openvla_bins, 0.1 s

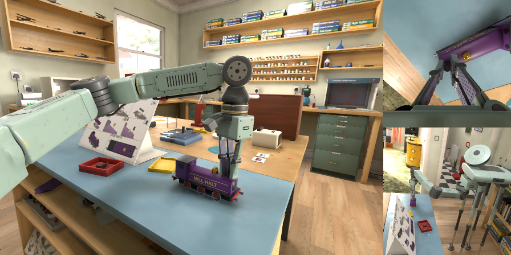R 101 112 494, -2 98 20, -49 -18 85, 13. Base. Camera 294, 2 -98 -20

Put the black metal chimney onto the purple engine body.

128 128 128 128 128 128 0 128 128 128
